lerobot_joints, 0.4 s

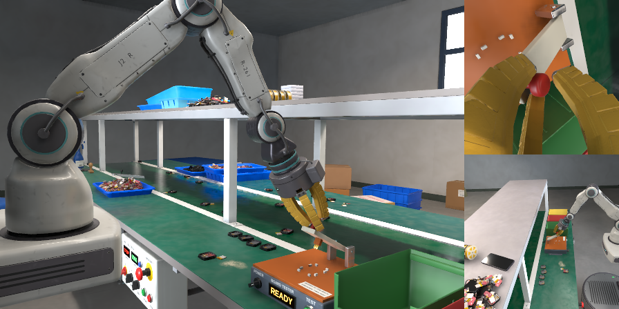R joints 15 41 113 -5 82, 568 -131 163, 51 -13 -85, 85 -8 52, 22. Torso joints 514. Camera -35 -685 377, 56 82 -8, 83 -56 1
{"j1.pos": 14.5, "j2.pos": 41.1, "j3.pos": 112.5, "j4.pos": -5.2, "j5.pos": 82.1, "grip.pos": 21, "t1.pos": 513.7}

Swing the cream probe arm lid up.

{"j1.pos": 13.1, "j2.pos": 44.5, "j3.pos": 88.9, "j4.pos": 21.6, "j5.pos": 78.5, "grip.pos": 20, "t1.pos": 513.7}
